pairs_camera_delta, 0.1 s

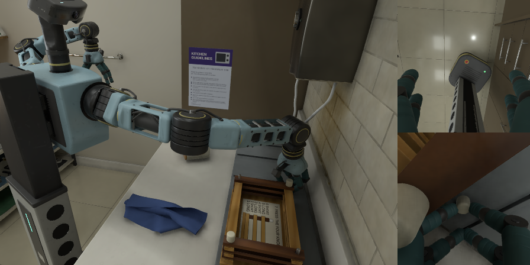R 302 170 859, 17 80 57, -64 -35 68, 11, tips 18 -14 129, 19 13 130, -19 5 127, -19 -5 127. L -481 -246 1237, -2 90 44, 99 10 -14, 112, tips 19 66 131, 19 -66 131, -19 -66 131, -19 66 131. Base. Camera 563, 2 -89 -45

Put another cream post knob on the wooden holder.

R: position x=+1 y=-5 z=-4 grip=-11 thumb thumb_x=+0 thumb_y=+28 thumb_z=-16 index index_x=+0 index_y=-41 index_z=-31 middle middle_x=+0 middle_y=-32 middle_z=-26 ring ring_x=+0 ring_y=+32 ring_z=-26 | L: position x=+0 y=+0 z=+0 | base forward=+0 left=+0 turn_left=+0.0
